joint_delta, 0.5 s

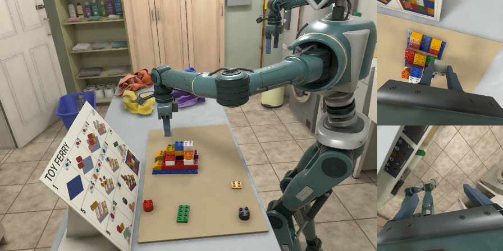R joints -12 118 19 122 -64 80 -142, 346 -333 249, 0 0 -100, 0 -100 0, 110. L joints 90 66 -95 86 -89 84 -126, 484 421 117, 1 -1 -100, 56 -83 1, 31. Torso joints 431. Base. Camera -108 1189 644, 48 -74 -47, -85 -52 -5

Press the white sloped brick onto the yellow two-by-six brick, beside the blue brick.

L502589509535499510398490 B500500500
